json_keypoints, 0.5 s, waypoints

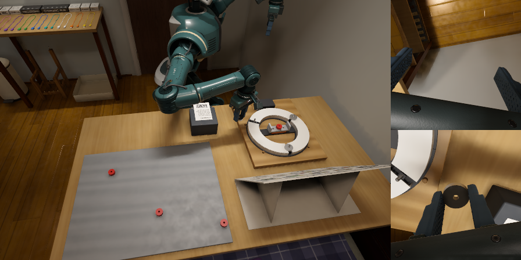R 335 -394 116, -1 0 -100, -59 -81 1, 32. L 389 150 266, 0 0 -100, 0 100 0, 110. Base. Camera 321 -1083 792, -16 63 -76, 96 27 1
{"right": {"points": [336.4, -393.2, 235.6, 350.6, -372.6, 115.4, 320.1, -414.4, 115.8]}, "left": {"points": [388.5, 150.2, 385.7, 388.6, 215.3, 265.7, 388.8, 85.3, 265.6]}, "base": [0.0, 0.0, 0.000]}

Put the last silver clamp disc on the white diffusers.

{"right": {"points": [407.8, -338.0, 212.3, 413.4, -330.1, 92.3, 401.4, -346.5, 92.4]}, "left": {"points": [388.6, 150.5, 385.5, 388.6, 215.4, 265.5, 388.8, 85.4, 265.5]}, "base": [-0.1, 0.0, 0.000]}
